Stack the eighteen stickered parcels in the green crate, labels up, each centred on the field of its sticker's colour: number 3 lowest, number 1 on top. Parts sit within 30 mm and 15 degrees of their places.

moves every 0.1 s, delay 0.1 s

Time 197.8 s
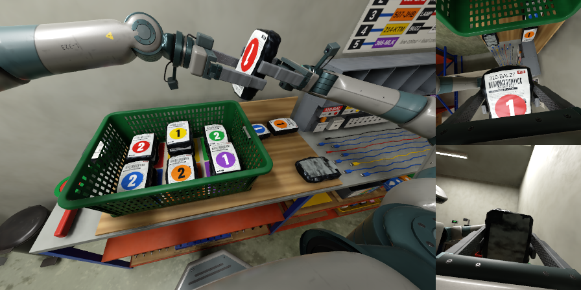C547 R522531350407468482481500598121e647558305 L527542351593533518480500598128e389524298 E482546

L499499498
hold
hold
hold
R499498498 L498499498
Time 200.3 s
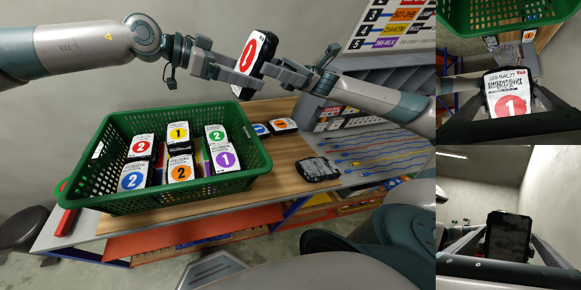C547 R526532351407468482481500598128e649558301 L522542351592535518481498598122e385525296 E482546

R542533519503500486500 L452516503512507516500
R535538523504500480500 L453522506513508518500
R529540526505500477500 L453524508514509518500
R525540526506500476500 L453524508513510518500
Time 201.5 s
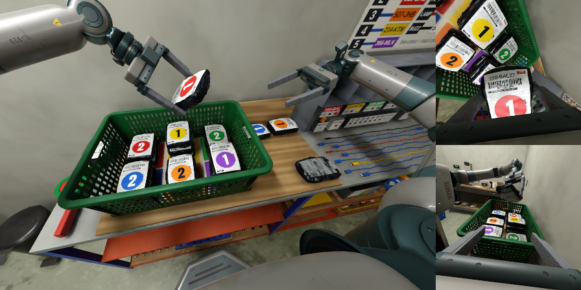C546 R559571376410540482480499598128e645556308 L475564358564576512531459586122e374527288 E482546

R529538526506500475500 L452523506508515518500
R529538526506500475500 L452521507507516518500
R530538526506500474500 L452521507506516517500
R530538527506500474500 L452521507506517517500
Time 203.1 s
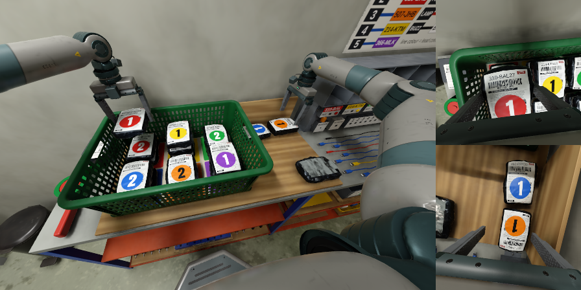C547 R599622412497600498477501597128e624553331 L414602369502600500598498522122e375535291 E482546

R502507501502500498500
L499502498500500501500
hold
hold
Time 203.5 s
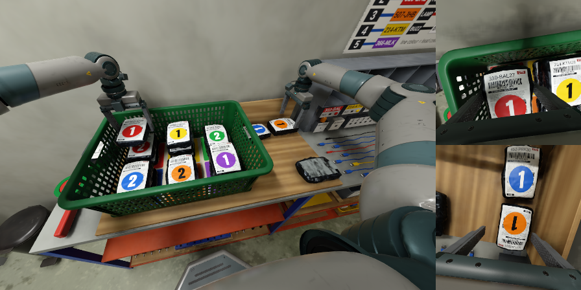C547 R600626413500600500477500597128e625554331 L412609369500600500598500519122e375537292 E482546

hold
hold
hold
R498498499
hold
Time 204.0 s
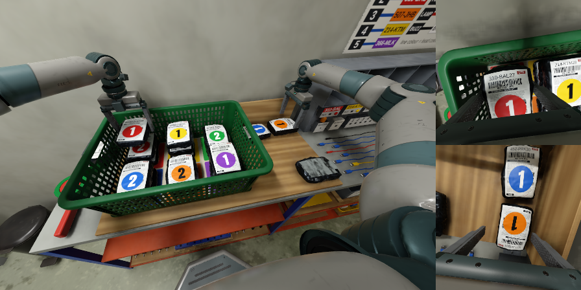C547 R600626413500600500477500597128e625554331 L412609369500600500598500519122e375537292 E482546

hold
hold
R499512500500501500500 L500516498
R499526501500502500500 L500532498
R499534501 L499540498
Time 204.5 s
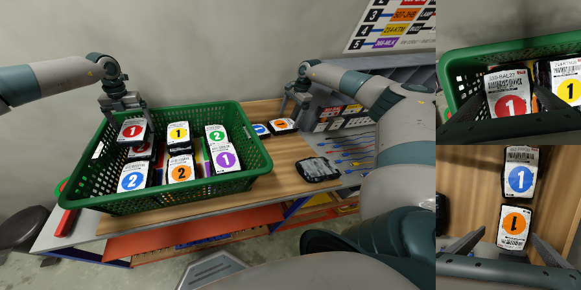C546 R600628414500600500478500598128e624556331 L412612369500600500598500519122e375540292 E482546

R499531499 L499532499
R500519494500501500500 L500518498
R502508488 L500507498
R504505482 L500501498
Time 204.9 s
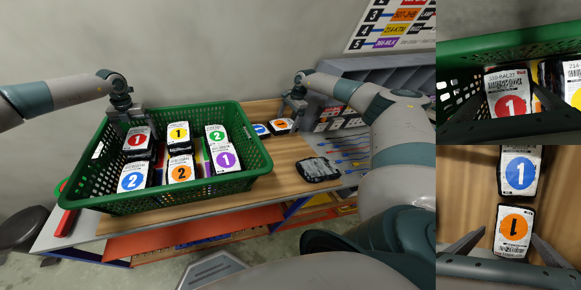C547 R600637414500600502480498598128e625559330 L412623369500600500598500519122e375545292 E482546

R504505480
R505504480
R504503481
R505495483
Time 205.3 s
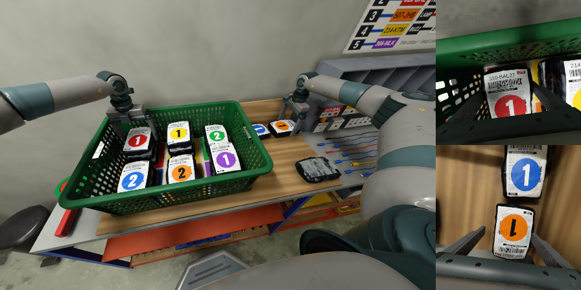C546 R600637410499600503480497598128e629559327 L412623369500600500598500520122e374545293 E482546

R504486489
R504471504
R502460518
R501466519
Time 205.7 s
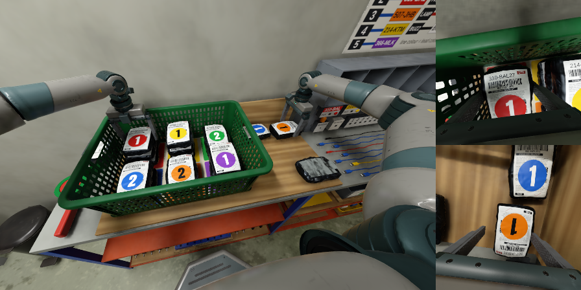C546 R602632408500600501480499598128e628556327 L412622369500600500598500519122e374545293 E482546

R500480511
hold
hold
hold
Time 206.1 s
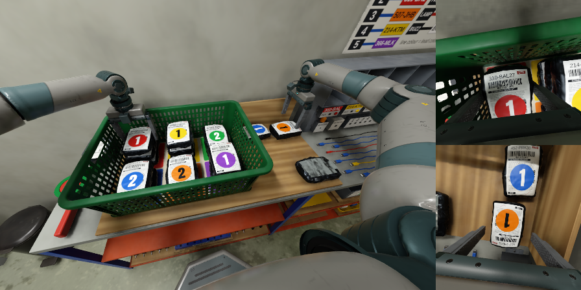C547 R602625412500600500480500598128e626555330 L412623369500600500598500519122e374545292 E482546

hold
R500510496501499500500
R501522493501498500500
R502532493500498500500
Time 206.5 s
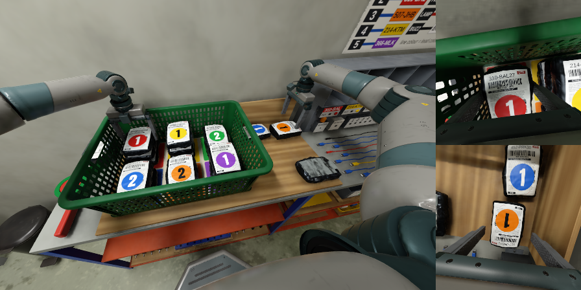C547 R603628411500600500479500598128e627556329 L412623369500600500598500519122e374545292 E482546

R501533495
R500530498
R499527498
R499525499
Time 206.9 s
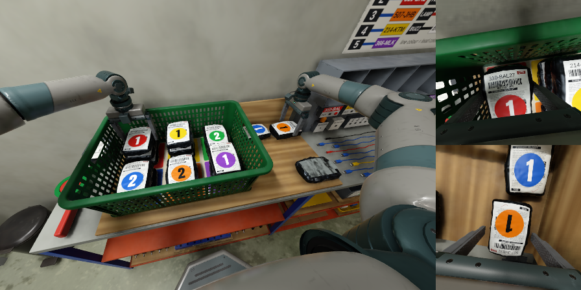C547 R603639411500600500478500598128e626560329 L412623369500600500598500519122e374545292 E482546

R499523499e494507504
R500516499
hold
hold
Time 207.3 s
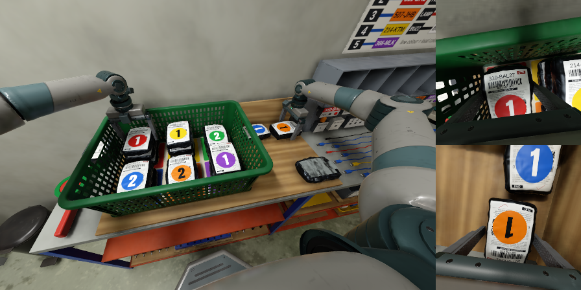C547 R603646411500600500478500597128e625562329 L412623369500600500598500519122e374545292 E482546

hold
hold
R499498499500500500460 L499500499500500500510
R499498499500500500460
R499498499500500500460
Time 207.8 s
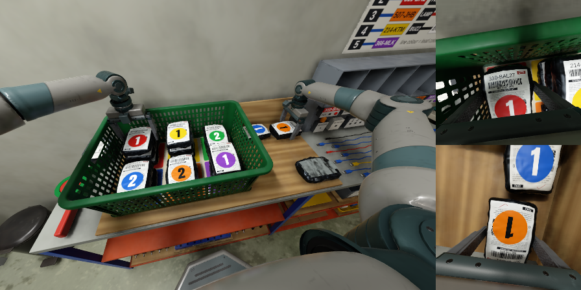C547 R603646410500600500478500598115e626562329 L412623369500600500598500519128e374545292 E482546

R499498499500500500490
R499486499500500500490 L500486499
R499463499500500500490 L500463498e504479500
R499441499 L499442497500499500500
R499427498 L498430494
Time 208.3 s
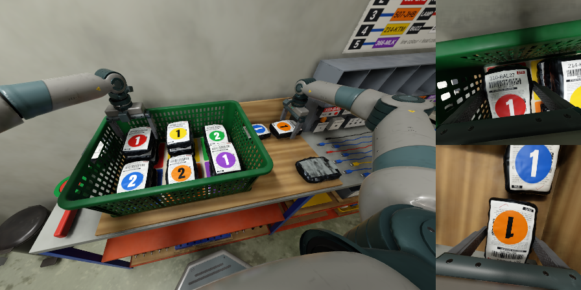C547 R603640410500600500478500598116e627558328 L412617369500600500598500519128e374539291 E482546

R498424497 L494431488500495500500
R497425497500499500500 L488436478500489500500
R493427495500498499500 L482450467500483500500
R486428491500495499500 L478465458500479500500
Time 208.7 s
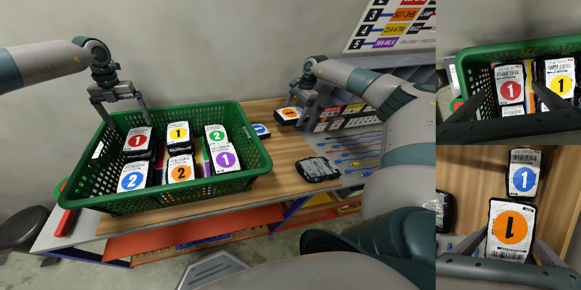C547 R602616410500600500477500597116e627550328 L410594365500600501596500527128e371528286 E482546

R475433484500492499500 L476480453499477500500e472486464
R464442478500489500500e495477501 L475489452499476500500e471490462
R454456472500486500500 L475493452499475499500e472493461
R446470468500483500500 L475495452499475499500
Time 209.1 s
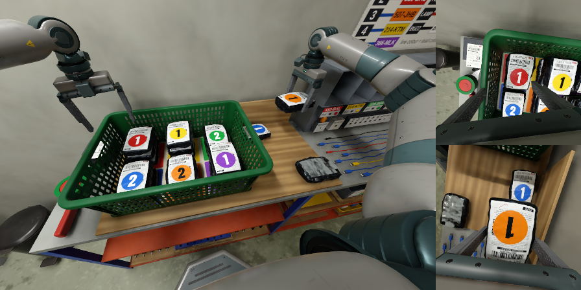C547 R594595405501600500468500595116e627542328 L402587350499600501586500552128e361524272 E482546

R441482465500481500500 L474495451499475499500
R437490463499480501500 L474495451499475500500
R436496462499480501500 L474495451500475500500
R436499462499480501500e486497511 L475495451500476500500
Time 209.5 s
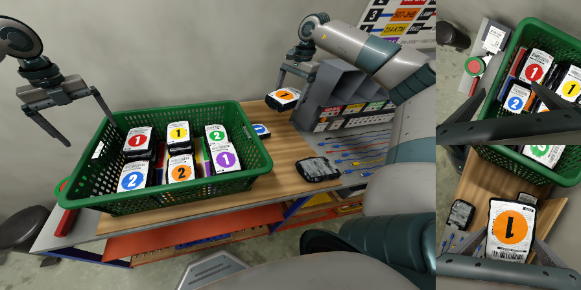C546 R575588394501600501449500586116e625541329 L394585334500600501567500574128e351523257 E482546

R436499462499480501500e483496513 L475495452500476500500
R436499462499480501500e478494516 L475495452499476500500
R436499462499480501500e474494518 L475495452499475500500
R436500462499480500500e471493519 L475495452499475499500
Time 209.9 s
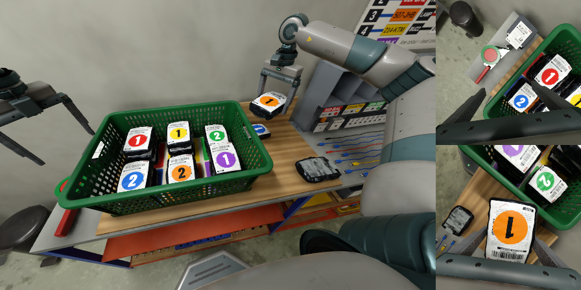C546 R554589382500600501430500572116e620539333 L385584319499600501543499590128e345525241 E482546

R436499462499480500500 L475495452499475499500
R436499461499480501500 L476495451499475500500
R437499461499480501500 L476495451499476500500
R438499462499480501500 L476495452500476500500
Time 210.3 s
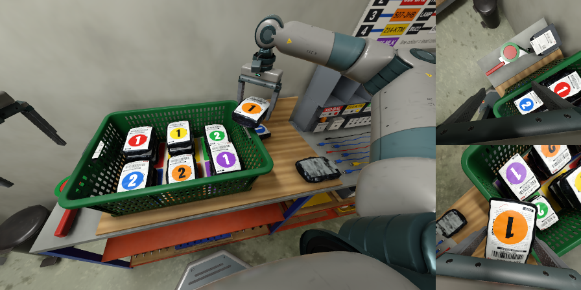C546 R533588370501600501415500553116e609537340 L377582303500600500515500599128e340529224 E482546

R438499462500480501500e452493521 L476495453500476500500e493514454
R437499463500480501500e449491520 L477495455499477500500
R438499463500480500500e445491519 L483496464499482500500
R439499463499480500500e442492517 L490497478499489500500
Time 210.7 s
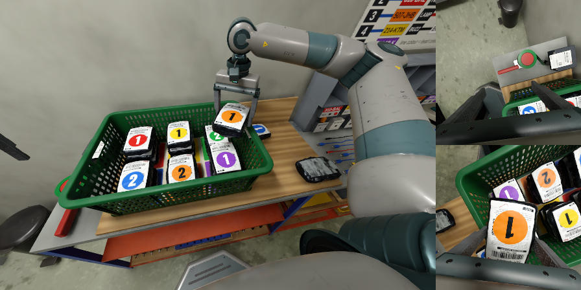C546 R511589358500600501405500532116e592534347 L369581287500600501487499599128e338534209 E482546

R439499463499480500500
R439499463499480501500
R439498463500480501500
R439498462500480501500 L502499499
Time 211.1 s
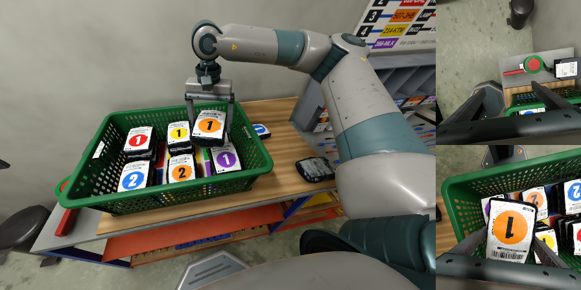C546 R490589346501600500400501509116e571532352 L367581284500600500480500598128e338535207 E482546

R441504463500481501500e435498503
R445516466500482501500
R456533473500485501500
R472550482
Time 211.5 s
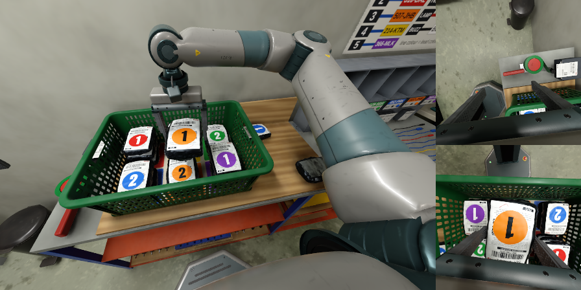C546 R471592334501600500401501487116e551533353 L367581284500600500480500598128e338535207 E482546

R487549491500495501500
R497533496
hold
hold
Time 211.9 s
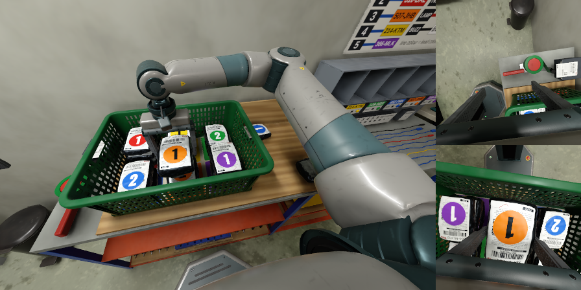C546 R465606331500600500402500480116e547541354 L367581284500600500481500598128e338535207 E482546

hold
R501499500
hold
hold
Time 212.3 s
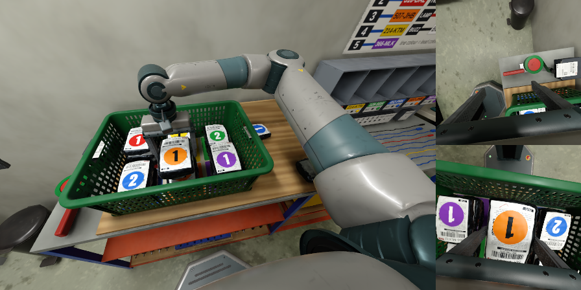C546 R465607331500600501402500480116e547541354 L367581284500600500481500598128e338535207 E482546

R503499500 L502498500
R504499500 L503498500
hold
hold
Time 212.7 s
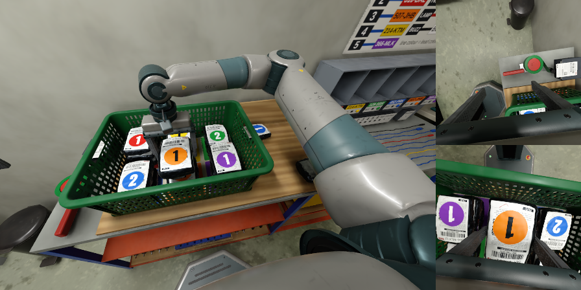C546 R465607331500600501402500480116e547541354 L367581284500600500481500598128e338535208 E482546

hold
hold
R501512499
R501524499
R502531499499500500500
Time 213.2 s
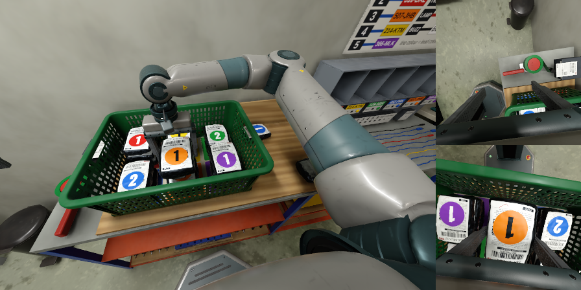C546 R465609331500600501402500481116e547544355 L368581284500600500481500598128e338535208 E482546

R501527500
R502521500
R501516499
R501510499
